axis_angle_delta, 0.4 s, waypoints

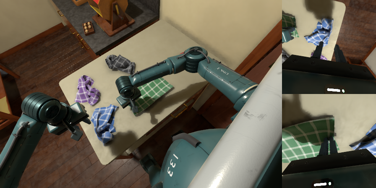R 430 31 844, 0 1 -100, -7 100 1, 7. L 402 249 1014, 2 1 -100, 0 100 1, 37. Base. Camera 153 85 1505, 41 -17 -90, -56 -83 -9

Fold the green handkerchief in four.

right position: 0.0 -0.4 -0.5; rotation: -0.92 0.39 0.09 0.1; gripper: 0.7
left position: 0.1 0.0 0.0
base: 0.0 0.0 0.0
